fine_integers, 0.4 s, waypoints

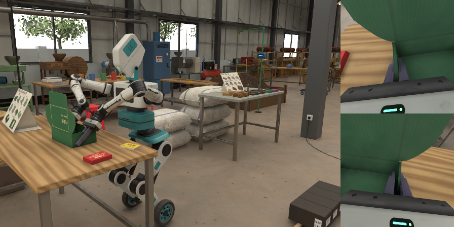R 602 -128 46, 79 0 -61, 0 -100 0, 15. L 596 119 24, 75 0 -66, 0 -100 0, 9. Base. Camera 1410 1633 556, -72 -67 -21, -68 73 0
60192,-12816,4565,-28189,31,-13863,1488,59593,11871,2393,-28619,-45,-12880,946,0,0,0

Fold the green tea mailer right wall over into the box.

60390,-13151,3883,-28273,85,-13710,823,59715,11862,1810,-28315,52,-13457,789,-2,3,3
